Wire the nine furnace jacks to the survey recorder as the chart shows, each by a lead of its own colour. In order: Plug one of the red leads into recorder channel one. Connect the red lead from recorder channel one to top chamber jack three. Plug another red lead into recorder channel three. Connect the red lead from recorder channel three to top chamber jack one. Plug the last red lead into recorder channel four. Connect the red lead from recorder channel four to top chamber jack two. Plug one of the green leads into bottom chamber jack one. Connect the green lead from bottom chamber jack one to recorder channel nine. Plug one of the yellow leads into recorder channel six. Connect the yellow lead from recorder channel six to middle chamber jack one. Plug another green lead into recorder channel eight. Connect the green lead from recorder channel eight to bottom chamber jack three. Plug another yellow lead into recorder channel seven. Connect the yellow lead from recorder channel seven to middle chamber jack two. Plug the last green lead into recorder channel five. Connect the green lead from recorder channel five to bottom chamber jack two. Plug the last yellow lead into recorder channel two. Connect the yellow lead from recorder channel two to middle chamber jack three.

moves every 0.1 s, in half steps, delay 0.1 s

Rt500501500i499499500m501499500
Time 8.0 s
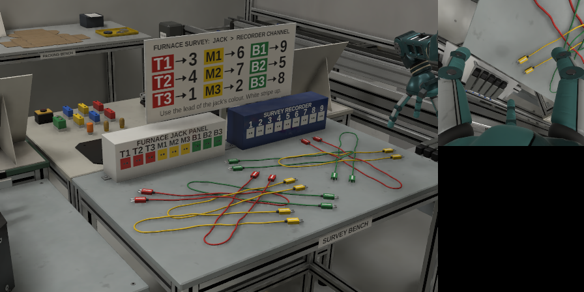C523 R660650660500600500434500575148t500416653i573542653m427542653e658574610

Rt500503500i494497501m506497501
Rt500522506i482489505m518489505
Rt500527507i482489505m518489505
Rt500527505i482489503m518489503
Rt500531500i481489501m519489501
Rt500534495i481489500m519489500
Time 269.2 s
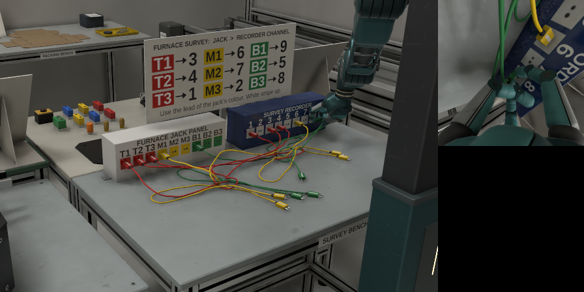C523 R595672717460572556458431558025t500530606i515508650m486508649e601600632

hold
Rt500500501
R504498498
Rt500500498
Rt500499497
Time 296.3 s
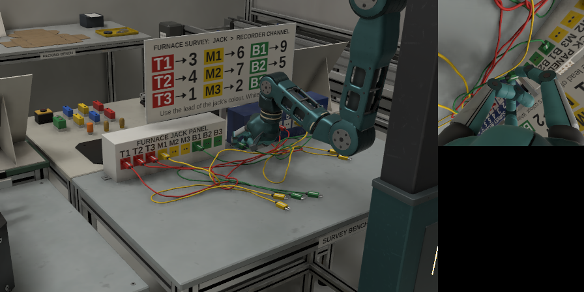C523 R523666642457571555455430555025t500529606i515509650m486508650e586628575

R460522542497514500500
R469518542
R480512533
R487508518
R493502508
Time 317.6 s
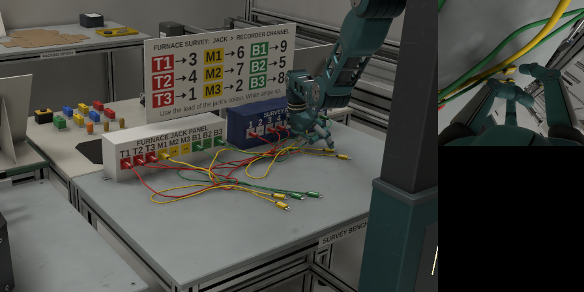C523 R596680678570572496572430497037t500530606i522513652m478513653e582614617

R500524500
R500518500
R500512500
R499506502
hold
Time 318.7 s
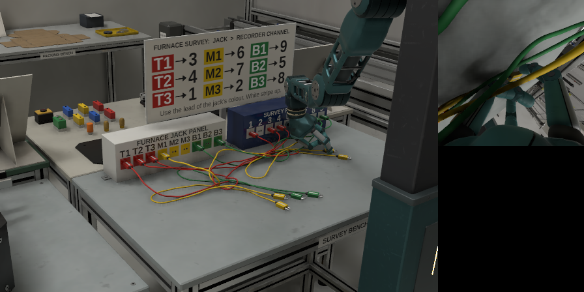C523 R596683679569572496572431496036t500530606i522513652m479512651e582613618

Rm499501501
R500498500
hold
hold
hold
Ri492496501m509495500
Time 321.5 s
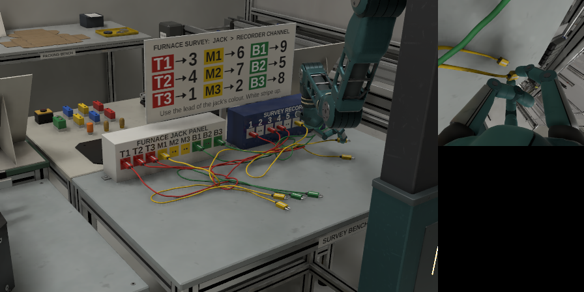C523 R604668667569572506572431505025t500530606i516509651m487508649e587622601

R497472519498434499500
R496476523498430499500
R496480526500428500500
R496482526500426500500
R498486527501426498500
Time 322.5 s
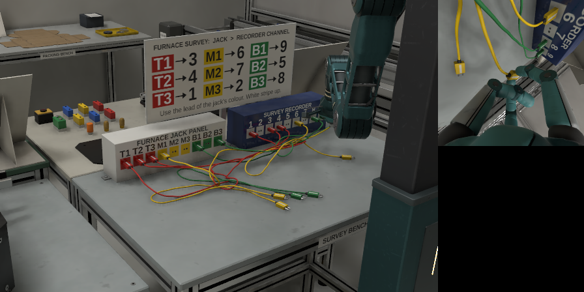C523 R601661683511572568512431571025t500530606i516509651m488507649e593625592

R503510537501426498500
R500512537500426500500
R497516540500430500500
R493520544500436500500
R485524548500452500500
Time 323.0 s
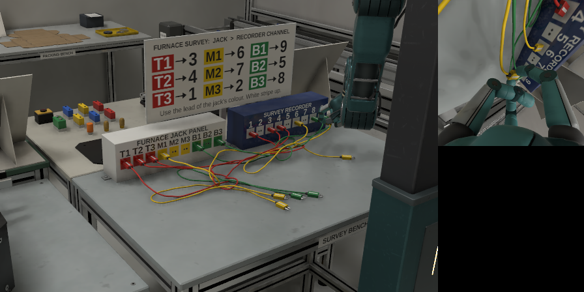C523 R599665692469572562469430564025t500530606i516509651m488507649e599621604

R475526550498468499500
R468526549500484497500
R469520545501494498500
R477512533
R486506519
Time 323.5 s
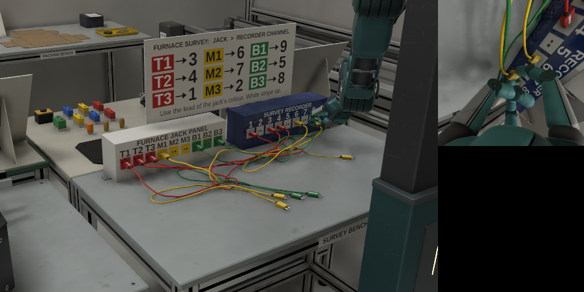C523 R592670704460572557459430559025t500530606i516509651m488507649e599614616

R493502508
hold
hold
R500500500
hold
R499500504500498500500
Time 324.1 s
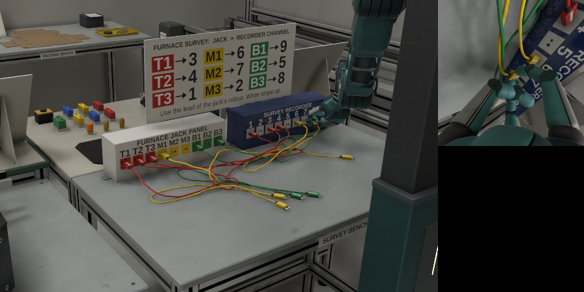C523 R591670705460572557459430559025t500530606i516509651m488507649e599614617

R496500510500494500500
R493500518500490500500
R490502518500488500500
R489502519500492500500
R488502516
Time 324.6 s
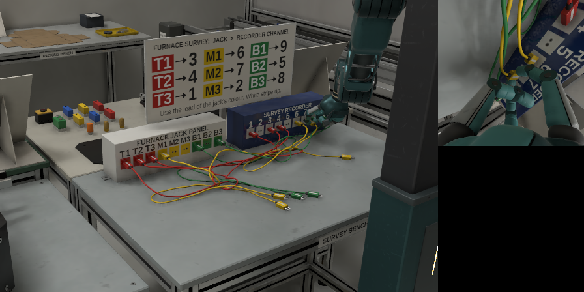C523 R590671708456572554455430556025t500530606i516509651m488507649e599610622

R490502515
R491502513
R491500516
R491502516500500500500
hold
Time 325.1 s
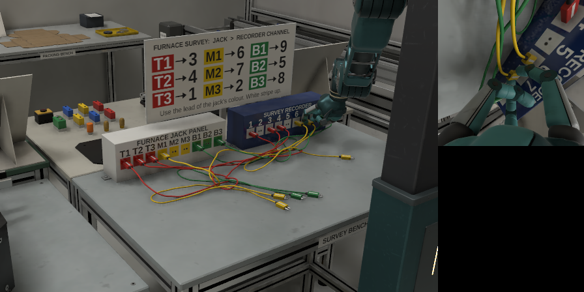C523 R588671710456572554455430556025t500530606i516509651m488507649e598608624

hold
hold
hold
hold
Ri508505500m493504499
Ri507504498
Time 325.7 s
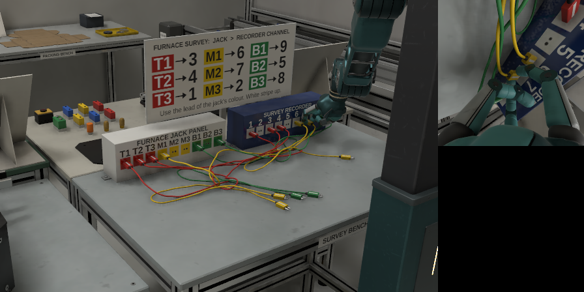C523 R588671710456572554454431556026t500530606i517510650m488507648e598608625

Ri507504498m493504498
Ri507504499m491505499
Ri502501501m490506500
Ri500500503m488507503
Ri495497502m486508504
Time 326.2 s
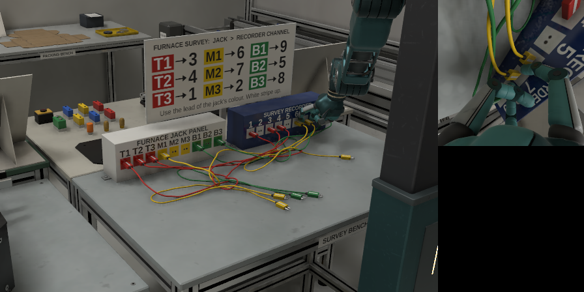C523 R587671712456572554455430555039t500530606i525514649m478513645e598607626

Ri493496502m489507504
Ri494497502m492505504
Ri498499501m496502504
Ri503502500m499500504
Ri507504498m501499503
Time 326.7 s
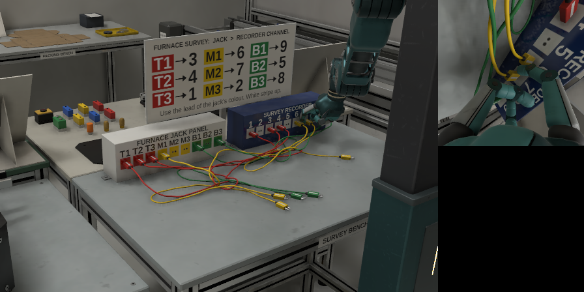C523 R587671711456572554454430556036t500530606i518511652m475514647e598608625

Ri507504498m501499503
R503504497i503502499m500500502
R506504487499504502500i499500500m498501500
R511502475497508500500m497502498
R515500468498510499500i498499501m494503497
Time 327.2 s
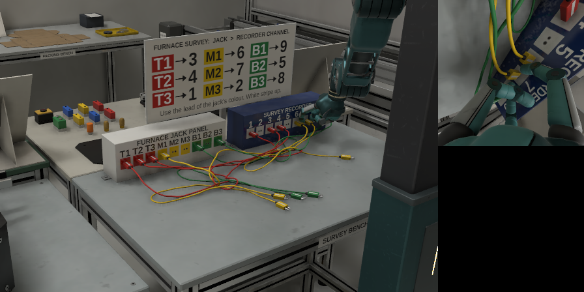C523 R588671710457572555456430556038t500530606i523513650m478513649e598610622

R513500469500508500500i498499501m494504497
R508500478500506500500i499500501m499501499
R504498490i500500501m503499502
Rm506496503
hold
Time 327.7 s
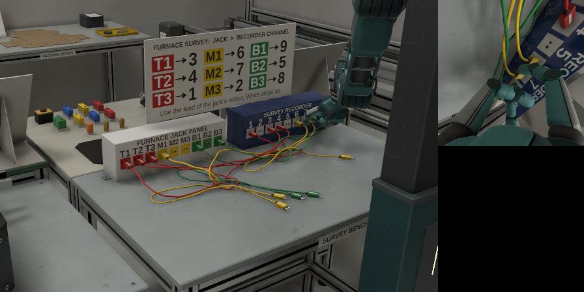C523 R590671705460572557458431559040t500530606i522513651m475515648e598614617

Ri500500501m503498503
Ri492496501m507496501
Rm507496501
Ri491495500m508496501
Rm505497501
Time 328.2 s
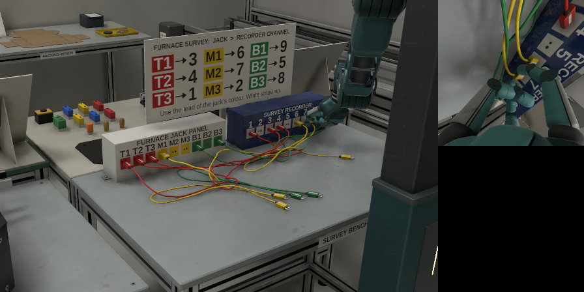C523 R590671705460572556458431559030t500530606i517510653m483510651e598614617

Rm503498501
hold
Ri498499499
Ri497498498
Ri496498498m501499500
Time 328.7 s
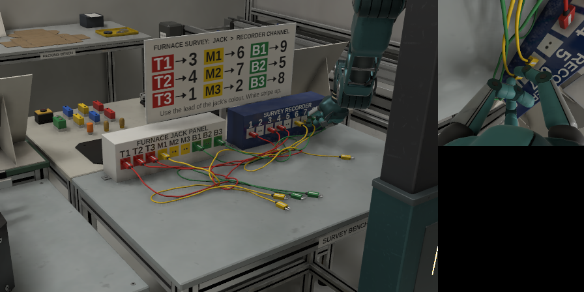C523 R590671705460572556458431559023t500530606i513507653m487507652e598614617

Ri496498497m502499500
Ri495497497m503498500
hold
R500500500m504498499
Rt500500499i499500500m503498498
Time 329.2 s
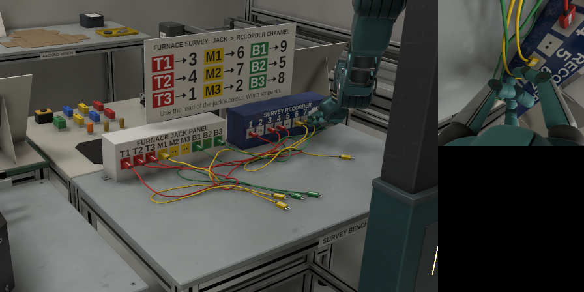C523 R590671705460572557458431559020t500530606i511506651m488507653e598614617

Ri501500501
R497500503t500500501i502501503m502499497
R495500506t500500501i503502503m501499497
R491498513i503502502m500500497
R487498521t500499498i505503502m500500499
R486498528t500499497m501500500
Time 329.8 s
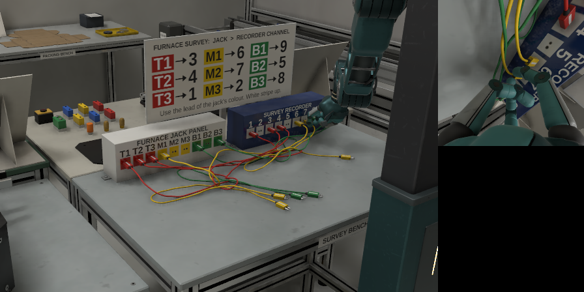C523 R590671705460573556458432560021t500530606i510506652m487508651e598613618

R484496534
R484496537i504502502m502499502
R483496538i507504503m505497501
Rt500500501i511506505m507496500
Rt500500502i513507506m507496500
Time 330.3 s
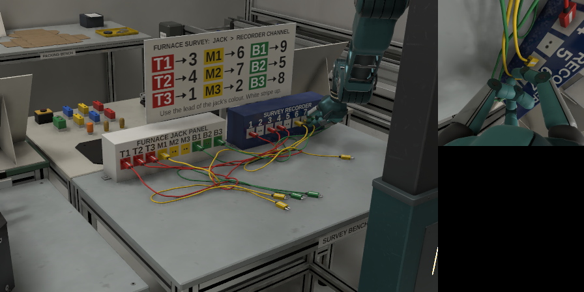C523 R590671706460573555458432560019t500529604i509505650m488507653e598611621

Rt500501502m507496499
Rt500501502i512507506
hold
hold
R478496534
R477494533
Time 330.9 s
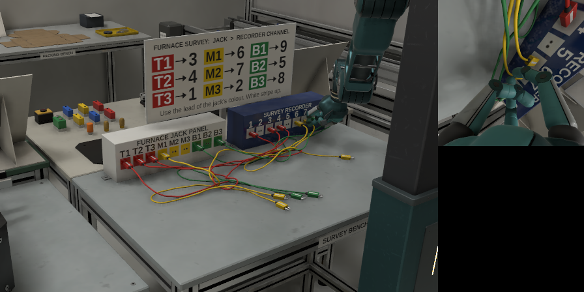C523 R590671706460573555458432560020t500530607i510506650m489506654e598611621

R477492533
hold
R481496531
R482498530
R484500531
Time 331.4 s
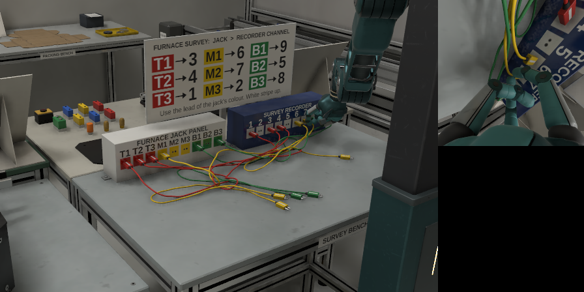C523 R590670707461573555458432560020t500530607i510506650m489506654e598611621

R482500532
R481502531
R479502530
R478504528
hold
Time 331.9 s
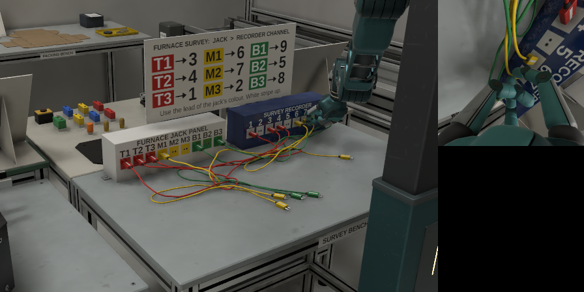C523 R590671707460573555458432560020t500530607i510506650m489506654e598611621

hold
R481502525
R486502519
R493496508
R501488496502502501500
R508476478502510501500i503502503m494503499
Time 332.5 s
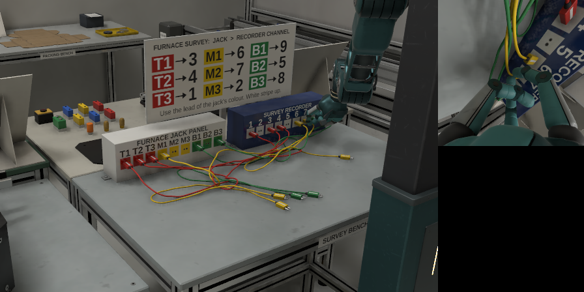C523 R590670707460572556458431559020t500530607i511507651m490506654e598613619

R515464465502518501500i502501503m492504500
R517464453500536500500t500499497i498499500m493504499
R515468452500552500500i497498498m500500499
R509478453500566500500m503498499
R506484460500572500500
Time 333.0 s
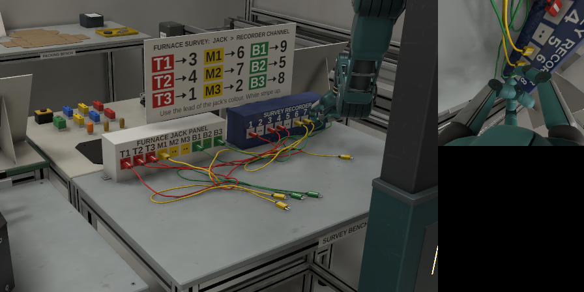C523 R594662697478572566477431568024t500529604i513507653m485509652e595621605

R502488462500574500500
R500490463500574500500t500500501
R502492462500574500500t500500502
R503492466500574500500
R505498467500574500500t500501502
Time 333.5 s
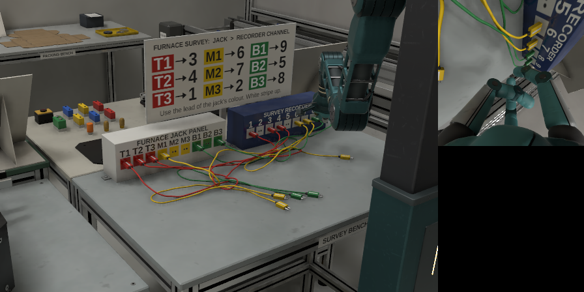C523 R596659687523572566523430568022t500529605i512507653m487507652e590624598

R505500470500576500500
R508504470500576500500
R506508471502574501500t500499498
R509512471502574501500
R511512472500576500500
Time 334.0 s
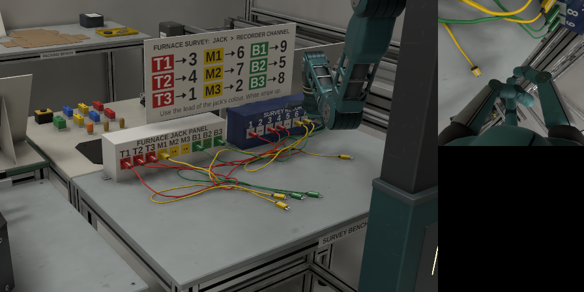C523 R599660679559572538560430539022t500529605i512507653m487507652e586622601

R512516474499576502500
R512518474499574502500
R514522475500574500500
R514526475500570500500t500501501
R513530479502558501500t500501502
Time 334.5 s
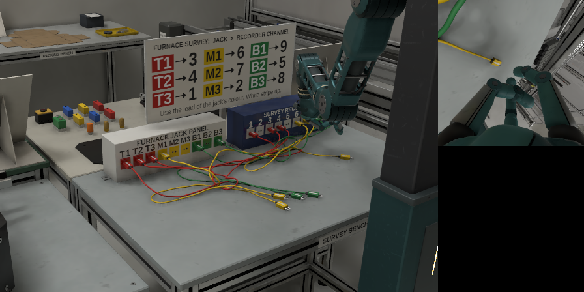C523 R602665671570572494571430494021t500529605i512507653m487507652e586618610

R510534482502544501500
R506532490500526500500
R504526495t500499498
R501514498500502500500
hold
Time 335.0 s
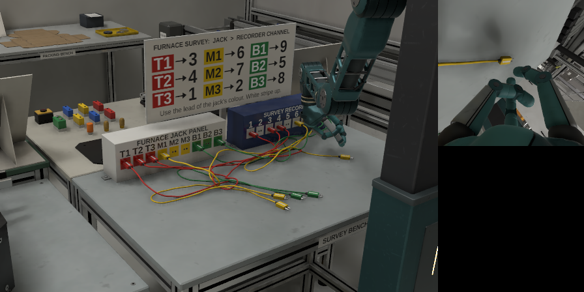C523 R604672667565572475567430475022t500529605i512507653m487507652e587617612

hold
R500500500
Rt500501501i508505500m491505501
Rm491505500
Rt500501502i509505500
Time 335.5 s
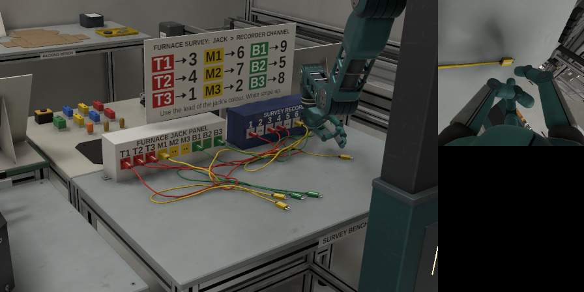C523 R604673667565572475567430475030t500529606i517510652m482511653e587617612

Rt500500501i505503500m496502500
hold
hold
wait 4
R503508500500492500500
R507518498502486501500
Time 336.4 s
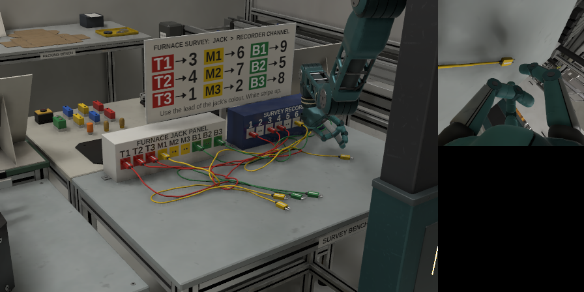C523 R604673667565572475567430475037t500529606i522513652m478513652e587617612

R510530495502482501500
R511536496501482498500
R507536498501488498500
R503530500500494500500
R500522500
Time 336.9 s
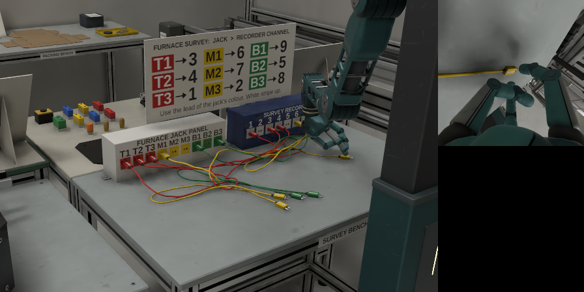C523 R606680667568572484570430483037t500529607i522513652m478513652e587619608

R500514500
R500508500
hold
hold
hold
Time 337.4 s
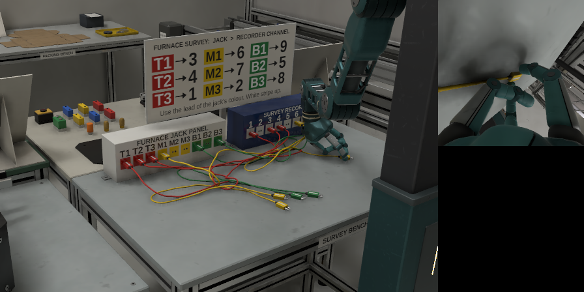C523 R606683667568572484570430484037t500530606i522513652m478513652e587619608

Ri492495501m509495500
Ri484491492m516491492
Ri484491492m516491492
Ri484491491m516491491
Ri485491491m515491491
hold
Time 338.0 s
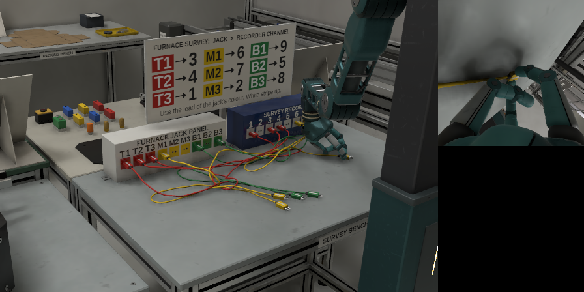C523 R606683667568572484570430483026t500530606i515509650m486508650e587619608

hold
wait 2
R498498499
R498492499
R500480500
R500468500
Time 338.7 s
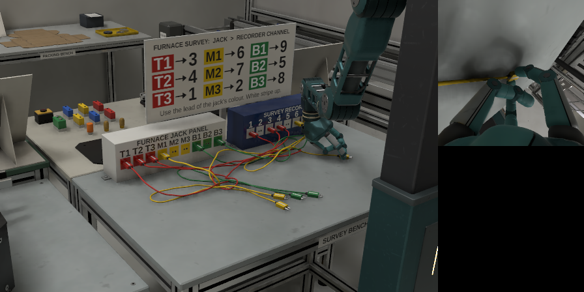C523 R606682667568572484570431484025t500530606i515508650m486508650e587619608

R500454500
R500444500
R500450500
R500466500
R500484500
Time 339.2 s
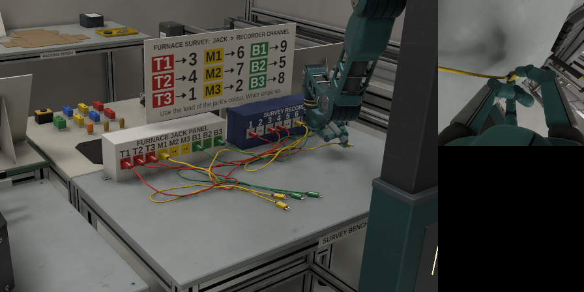C523 R606671667567572485570431483025t500529606i515508650m486508650e588620607

hold
R500498500
hold
hold
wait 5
R490496496501484498500
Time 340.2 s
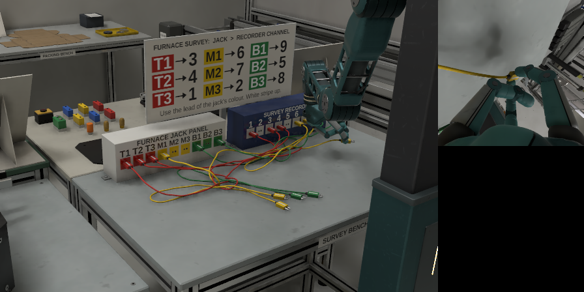C523 R606669667568572484570431484025t500530606i515508650m486508650e587619608

R478492492503466500500
R459486483503436500500
R442480476504410498500
R428476470504392498500
R422476464504384498500
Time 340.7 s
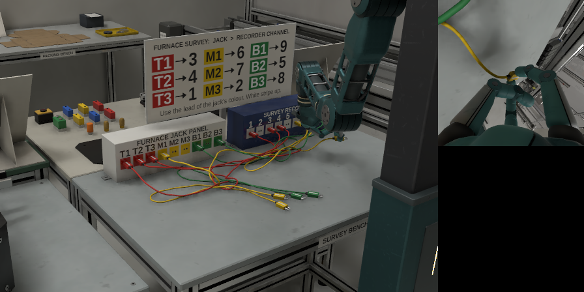C523 R596666665567571522569430518025t500529607i515508650m486508650e587626590

R421480463503386497500
R422484462503390497500
R423488460501396496500
R423492457501400496500
R424496453501404496500
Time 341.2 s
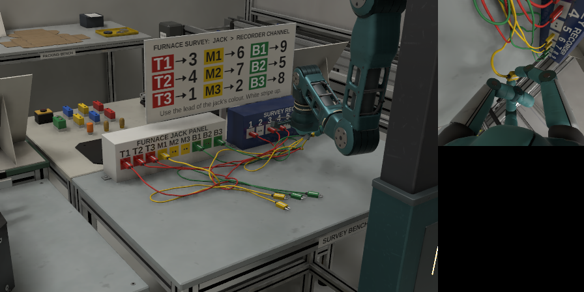C523 R575661656520569569523428565025t500530606i515508650m486508650e593629568

R427498450501406498500
R432500447500410497500
R435502444500412497500
R438506441500412497500
R440508438500412497500
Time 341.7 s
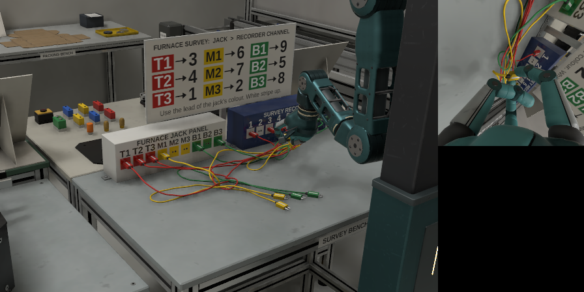C523 R556661642465569564467428561025t500530606i515508650m486508650e597628559

R444508436500412497500
R447510433500412497500
R452512430498412499500
R457512428498414499500
R457512431498418496500
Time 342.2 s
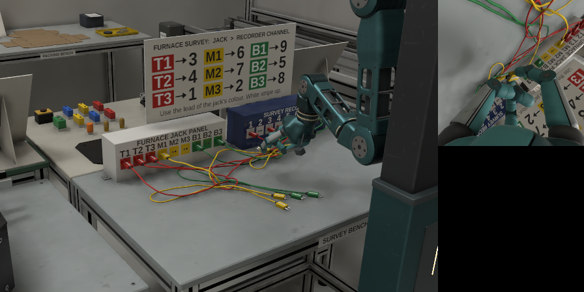C523 R541664624432570522433429520025t500529607i514508650m485508650e598628559

R454510437498428496500
R448508453498448496500
R442506469498468499500
R438502483500484500500
R435500489
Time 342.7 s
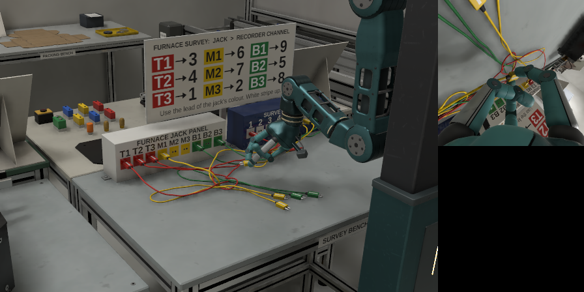C523 R528666611432572488429431487025t500530606i514508650m485508650e595629566

R433500492
R434500493
R433498495
R433500495
R431500494
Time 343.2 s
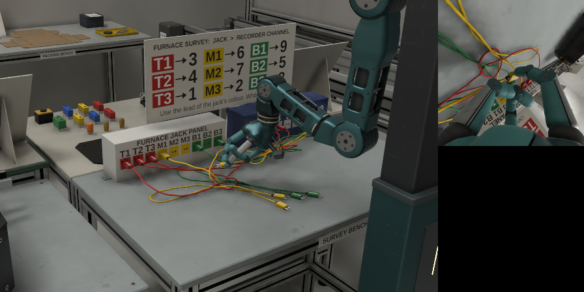C523 R512666609432572487429431486025t500529606i514508650m485509650e587628574

R433500492
R433498492
R433500492
R433500492
R434500493500502500500
